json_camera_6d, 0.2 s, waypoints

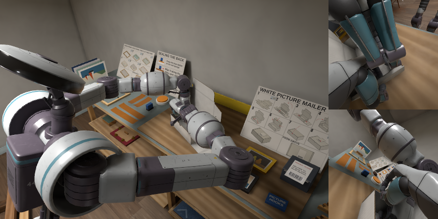R 69 16 1435, 2 37 93, -39 -85 35, 0, tips 23 55 150, 30 68 148, 7 46 88. L 122 54 1522, -10 54 84, -42 -79 45, 2, tips 25 -41 132, 28 -70 130, 9 -56 79. Base. Camera 938, -9 -82 -57
{"right": {"position": [0.069, 0.016, 1.435], "rotation": [-0.920, 0.369, -0.130, -0.391, -0.852, 0.347], "gripper": 0.000, "thumb": [0.023, 0.055, 0.150], "index": [0.030, 0.068, 0.148], "middle": [0.007, 0.046, 0.088]}, "left": {"position": [0.122, 0.054, 1.522], "rotation": [-0.902, 0.310, -0.300, -0.420, -0.786, 0.453], "gripper": 0.002, "thumb": [0.025, -0.041, 0.132], "index": [0.028, -0.070, 0.130], "middle": [0.009, -0.056, 0.079]}, "base": [0.000, 0.000, 0.000]}

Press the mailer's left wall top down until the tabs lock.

{"right": {"position": [0.071, 0.022, 1.443], "rotation": [-0.921, 0.367, -0.131, -0.389, -0.852, 0.349], "gripper": 0.000, "thumb": [0.025, 0.066, 0.145], "index": [0.029, 0.054, 0.141], "middle": [0.007, 0.046, 0.088]}, "left": {"position": [0.121, 0.059, 1.528], "rotation": [-0.903, 0.304, -0.303, -0.417, -0.787, 0.454], "gripper": 0.000, "thumb": [0.026, -0.058, 0.124], "index": [0.030, -0.060, 0.126], "middle": [0.009, -0.056, 0.080]}, "base": [0.000, 0.000, -0.001]}
